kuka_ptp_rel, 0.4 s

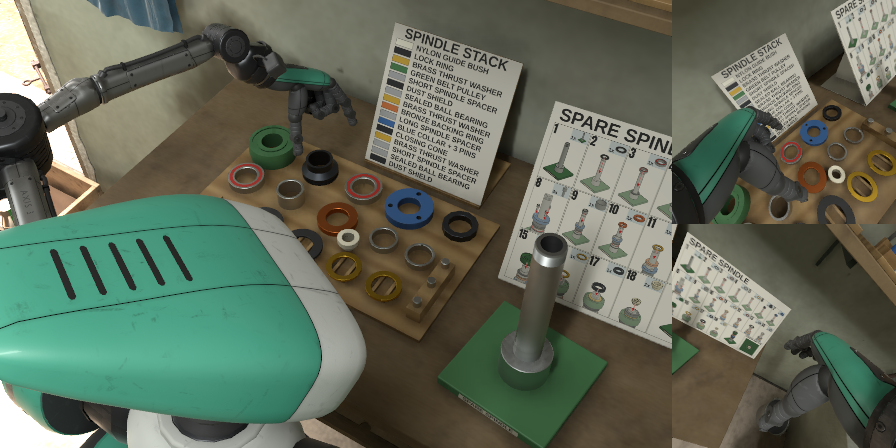R joints 106 75 -50 96 -95 101 -163, 467 -407 404, 2 0 -100, 100 3 2, 96, tips 15 -12 123, 21 106 124, 4 106 125, -13 107 122, -28 104 102. L joints 131 67 -124 89 122 -49 1, 576 299 198, -8 -34 -94, -96 27 -1, 64, tips 15 7 124, 16 -100 125, 6 -43 74, -10 -40 66, -22 -39 60. Torso joints 227. Base. Camera -149 -341 1050, 51 44 -74, 61 -79 -5

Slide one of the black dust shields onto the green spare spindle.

R: PTP_REL {A1 -0.09, A2 0.07, A3 -0.02, A4 -0.17, A5 0.03, A6 -0.13, A7 -0.19}
L: PTP_REL {A1 -13.04, A2 4.92, A3 5.67, A4 -9.81, A5 16.00, A6 -9.22, A7 -28.15}
L: GRIP(35.3)
L: SET_thumb({thumb_x 0.2, thumb_y -20.8, thumb_z 1.4})
L: SET_index({index_x 0.0, index_y 21.9, index_z 1.5})
L: SET_middle({middle_x 0.0, middle_y -0.3, middle_z -2.2})
L: SET_ring({ring_x 0.4, ring_y -1.2, ring_z -3.0})
L: SET_little({little_x -0.1, little_y -0.6, little_z -2.0})
